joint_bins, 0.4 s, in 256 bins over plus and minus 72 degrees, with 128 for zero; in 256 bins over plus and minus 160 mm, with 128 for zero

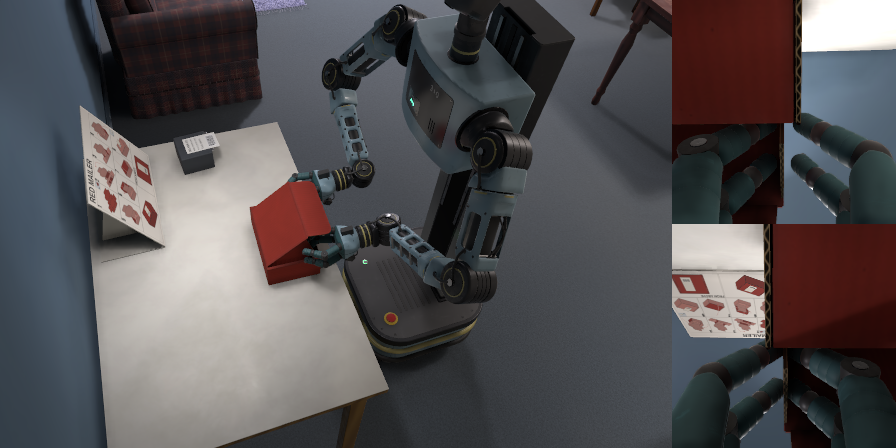R joints 28 35 -97 105 -61 -86 19, 429 -97 746, 100 -1 -9, 1 100 -2, 0, tips 19 -6 131, 19 7 131, -19 7 130, -19 -6 131. L joints 24 38 -91 106 -65 -78 19, 435 102 746, 99 -5 -9, 5 100 3, 11, tips 19 14 130, 19 -13 131, -19 -13 132, -19 14 131. Torso joints 623. Base. Camera 675 832 1839, -24 -57 -79, -94 33 5

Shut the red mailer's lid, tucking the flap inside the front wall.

128 128 128 128 128 128 128 1 128 128 128 128 128 128 128 128 128 128 128 128 124 130 126 134 124 123 126 106 128 142 128 128 115 128 128 116 128 128 142 128 128 128 128 128
